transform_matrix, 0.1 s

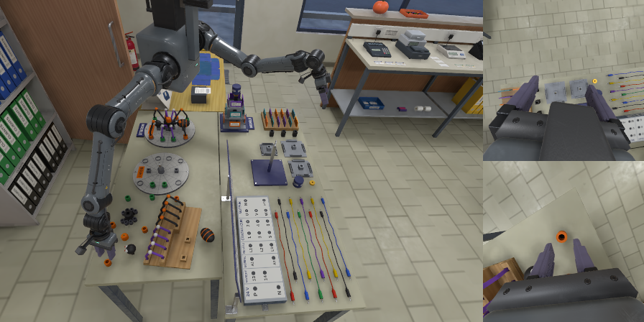R 25 -826 60, 0 -21 -98, -100 0 0, 39. L 775 92 431, 50 6 -87, 4 -100 -5, 94. Base. Camera 581 -1140 1133, -11 68 -73, 97 24 8
right matrix: 0.001 -1.000 0.000 0.025 -0.978 -0.001 -0.208 -0.826 0.208 0.000 -0.978 0.060; gripper: 0.039
left matrix: 0.867 0.037 0.496 0.775 0.005 -0.998 0.064 0.092 0.497 -0.053 -0.866 0.431; gripper: 0.094
base: 0.000 0.000 0.000

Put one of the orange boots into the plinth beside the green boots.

right matrix: 0.000 -1.000 -0.004 0.025 -0.977 0.000 -0.212 -0.836 0.212 0.004 -0.977 0.052
left matrix: 0.867 0.037 0.496 0.775 0.005 -0.998 0.065 0.092 0.498 -0.054 -0.866 0.430
